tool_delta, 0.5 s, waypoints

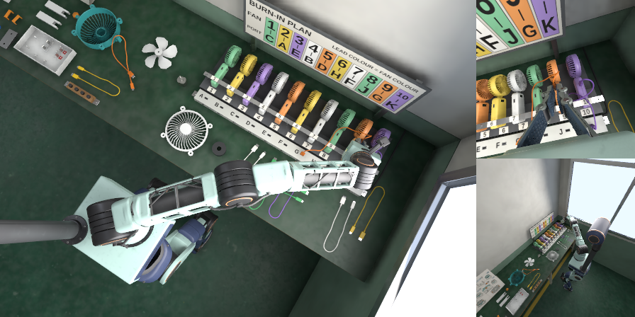R 401 1083 271, 31 82 49, 85 -1 -53, 7. Base. Camera 1232, -1 98 20, 100 1 0

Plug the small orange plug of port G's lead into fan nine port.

R481500522500500500493 B500500500
